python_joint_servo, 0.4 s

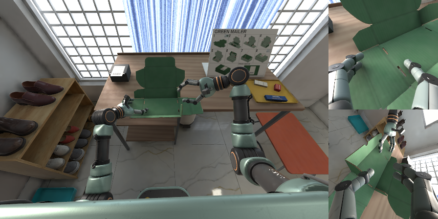R joints 27 14 101 73 -100 -25, 542 -109 921, 15 84 -52, 51 39 77, 42, tips 0 -29 145, 12 30 146, -12 30 146. L joints 3 -1 113 27 -67 55, 583 131 801, 72 -43 -55, -55 -83 -7, 93, tips 0 57 146, 12 -51 147, -12 -57 146. Torso joints 586. Base. Head -2 52. Camera 127 -4 1340, 61 -2 -79, -3 -100 0
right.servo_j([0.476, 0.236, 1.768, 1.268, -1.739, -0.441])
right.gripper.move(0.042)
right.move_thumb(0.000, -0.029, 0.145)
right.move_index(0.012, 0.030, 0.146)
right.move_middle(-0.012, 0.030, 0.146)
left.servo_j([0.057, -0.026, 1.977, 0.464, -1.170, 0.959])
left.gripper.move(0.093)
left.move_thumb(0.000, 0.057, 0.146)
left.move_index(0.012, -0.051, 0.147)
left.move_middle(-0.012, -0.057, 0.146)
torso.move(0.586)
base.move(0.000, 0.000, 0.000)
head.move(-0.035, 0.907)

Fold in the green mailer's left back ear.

right.servo_j([0.595, -0.094, 1.592, 0.741, -1.898, -0.154])
right.gripper.move(0.045)
right.move_thumb(0.000, -0.032, 0.145)
right.move_index(0.012, 0.030, 0.147)
right.move_middle(-0.012, 0.030, 0.147)
left.servo_j([0.062, -0.026, 1.976, 0.467, -1.182, 0.965])
left.gripper.move(0.078)
left.move_thumb(0.000, 0.049, 0.146)
left.move_index(0.012, -0.045, 0.147)
left.move_middle(-0.012, -0.051, 0.146)
head.move(-0.035, 0.909)
